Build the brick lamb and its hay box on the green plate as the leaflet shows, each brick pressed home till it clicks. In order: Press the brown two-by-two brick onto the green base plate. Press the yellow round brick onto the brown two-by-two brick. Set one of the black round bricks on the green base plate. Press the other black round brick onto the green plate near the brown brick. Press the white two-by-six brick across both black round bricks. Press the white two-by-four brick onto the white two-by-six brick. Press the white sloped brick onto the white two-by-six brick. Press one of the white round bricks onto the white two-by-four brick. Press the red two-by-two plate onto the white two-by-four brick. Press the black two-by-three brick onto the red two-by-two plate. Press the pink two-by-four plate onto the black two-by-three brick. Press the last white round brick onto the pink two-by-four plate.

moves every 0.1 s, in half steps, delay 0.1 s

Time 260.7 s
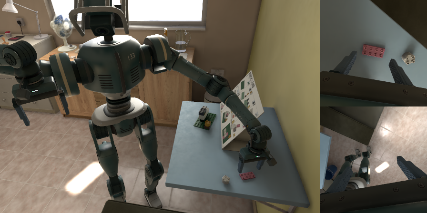C535 R404606387500600500410500456110e334561414 L590703404499600500402499483080e560631471

hold
hold
L500512500
L500528498
L498542498
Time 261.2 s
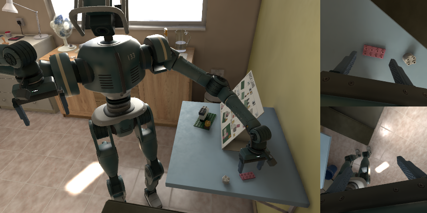C535 R404606387500600500410500456110e334561414 L591704404500600500402500482080e560631471

L500546500
L500538500
L500524500
hold
hold
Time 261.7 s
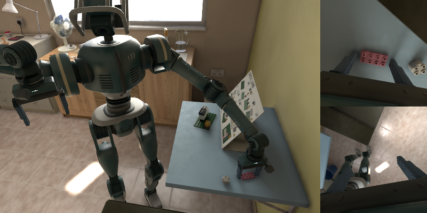C535 R404606387500600500410500456110e334561414 L590714404500600500402500483080e556634467

L502500500
L502500500500498500460
L500500498500498500460
L498500498500500500460
L500500500500500500460
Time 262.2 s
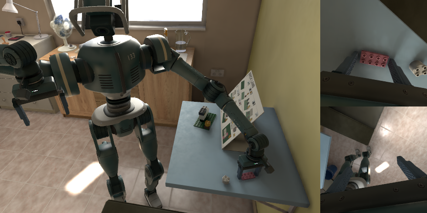C535 R404606387500600500410500456110e334561414 L591714404500600500402500482070e556634466

L500500500500500500460
L500500500500500500490
L500500500500500500490
L500500500500500500490
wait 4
L500484500
L500464500500502500500
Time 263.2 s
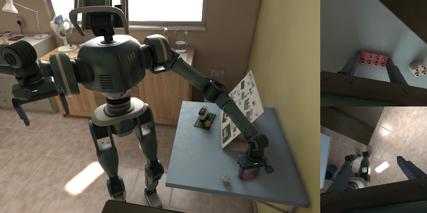C535 R404606387500600500410500456110e334561414 L591714404500600500402500482062e556634466

L500432502
L498410506500504500500
L496396512500506500500
L494394518500506502500
L489394528500508502500
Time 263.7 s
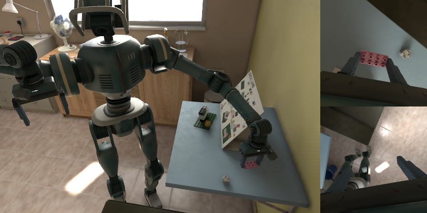C535 R404606387500600500410500456110e334561414 L590693406501600500401501485062e563628475

L487400540500510502500
L481414558502512500500
L474430573502514500500
L468454589502514502500
L464472599500516502500
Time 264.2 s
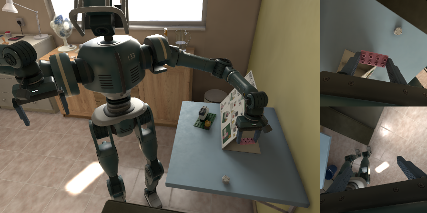C535 R404606387500600500410500456110e334561414 L585670420501600500400501495062e570619492

L464488603500516502500
L464494605502516502500
L462498603502518502500
L462500603500518502500
L464500603500518502500
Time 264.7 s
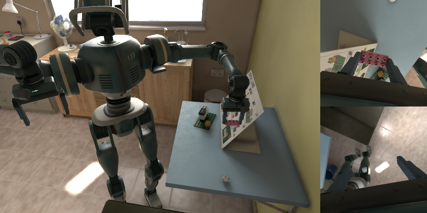C535 R404606387500600500410500456110e334561414 L576667447500600500401500511062e570607519

L464498605500518500500
L464498603502516500500
L462498603502516502500
L464498603500516502500
L464498603500516502500e427422562
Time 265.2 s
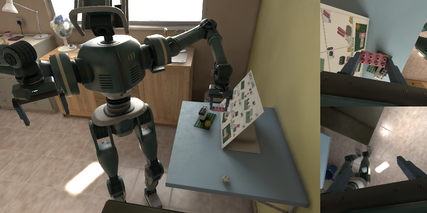C535 R404606387500600500410500456110e334561414 L566667474500600500403500526062e559584541

L464506603500516500500e425436552
L464516599500518500500
L468536591500518500500
L474558579502516502500
L483576556502512502500
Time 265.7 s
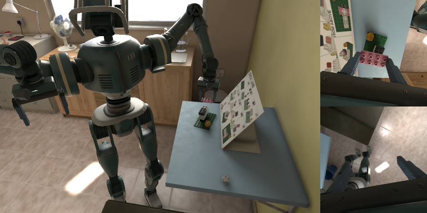C535 R403606387500600500410500456110e334561414 L557672500500600499409501541062e541567553

L491580532500508500500
L496564514500506500500
L498542506
L500520502
L500506500
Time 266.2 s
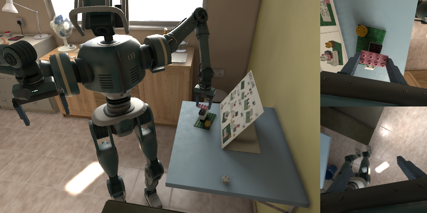C535 R404606387500600500410500456110e334561414 L555688506500600500411500546062e547572550

hold
hold
L500504496500502498500
L500510496
L500512498
L500510502
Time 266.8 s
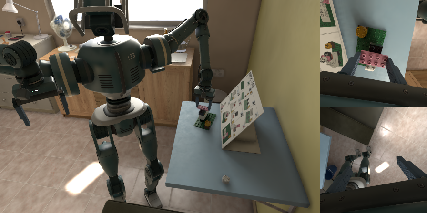C535 R404606387500600500410500456110e334561414 L555689506501600500412500547062e548574550

L500508504
L500508504
L500512502
L500516500
L500520498
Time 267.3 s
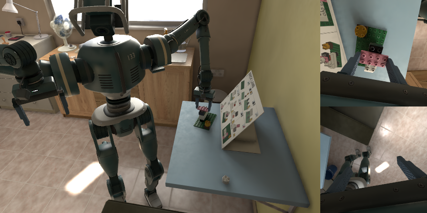C535 R403606387500600500410500456110e334561414 L555691506501600500412501547062e549575549

L500522498
L500522500498500500500
L500520500
L500512500
L500504498e496506506
